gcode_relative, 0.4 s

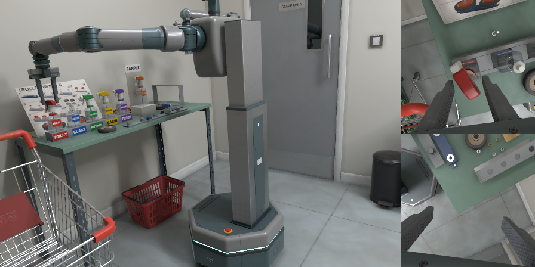R 512 -327 1217, 0 0 -100, 79 -61 0, 125. L 617 675 1036, 0 0 -100, -14 -99 0, 52. Base. Camera -887 1410 1222, 59 -76 -26, -80 -60 -8

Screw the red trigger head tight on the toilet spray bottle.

T2 G91 G1 X-0.1 Y0.1 Z-0.6 A0.0 B-0.2 C-0.4 S13.2
